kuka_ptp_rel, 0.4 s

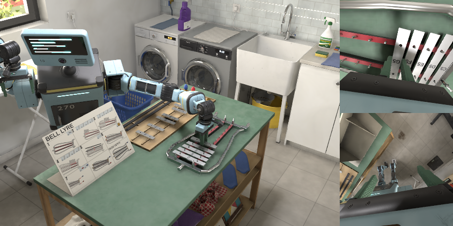R joints 14 140 55 102 -36 102 -131, 361 -238 385, 0 0 -100, 0 -100 0, 110. L joints 104 60 -57 49 -109 100 22, 540 634 49, -1 0 -100, 60 -80 0, 24. Torso joints 379. Base. Camera 1956 20 1145, -82 25 -51, 29 96 0

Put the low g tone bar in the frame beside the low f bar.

L: PTP_REL {A1 -1.13, A2 0.07, A3 0.00, A4 0.04, A5 0.33, A6 -1.06, A7 0.02}
L: GRIP(0.2)
